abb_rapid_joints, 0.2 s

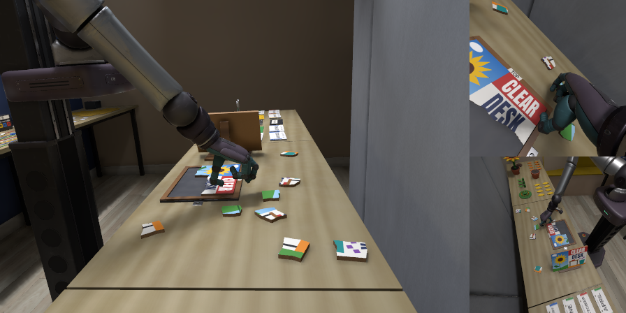R joints 67 81 40 106 15 -9 -92, 475 -122 30, -2 7 -100, 96 29 0, 34, tips 15 13 110, 15 81 111, 6 43 74, -10 40 66, -22 39 60. Torso joints 796. Base. Camera 580 -870 319, -13 95 -27, 99 11 -7
MoveAbsJ [66.8,81.0,40.0,105.6,15.4,-9.3,-91.6], vmax, fine, tool0;
g_MoveTo 34.2;
Set_thumb [15.0,12.9,109.8];
Set_index [15.0,80.9,111.1];
Set_middle [6.2,43.3,74.0];
Set_ring [-10.2,40.3,66.3];
Set_little [-21.7,38.8,59.8];
Set_torso [796.4];
Set_base [0.0,0.0,0.0];

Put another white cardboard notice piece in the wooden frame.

MoveAbsJ [61.8,78.9,35.7,91.5,14.3,6.1,-92.6], vmax, fine, tool0;
g_MoveTo 34.5;
Set_thumb [15.2,12.5,110.1];
Set_index [14.8,80.8,111.1];
Set_middle [6.2,43.7,73.3];
Set_ring [-10.2,40.4,66.3];
Set_little [-21.4,38.8,59.8];
Set_base [0.1,0.0,0.0];
